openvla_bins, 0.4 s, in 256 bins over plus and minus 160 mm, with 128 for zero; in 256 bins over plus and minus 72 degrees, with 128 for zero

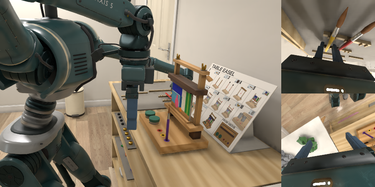R -19 46 527, -4 94 33, 0 -33 94, 110. L 217 11 1375, -19 54 82, -97 5 -25, 26. Base. Camera 483, 4 -94 -33

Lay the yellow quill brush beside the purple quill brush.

128 128 128 128 128 128 255 128 128 128 128 128 128 0 128 128 128
